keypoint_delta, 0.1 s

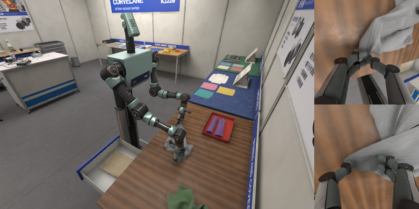R 144 897 659, 4 100 4, 59 -5 81, 51, tips 0 -35 145, 12 33 147, -12 32 147. L 190 833 983, -20 93 -30, -56 -36 -75, 0, tips 0 6 144, 12 -6 146, -12 -5 145. Base. Camera 1716, -1 55 84, 100 2 0

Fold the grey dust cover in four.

R503502506492497486493503497t500499500i500500500m500500500 L500500500t500477486i500518490m500515492 B500500500
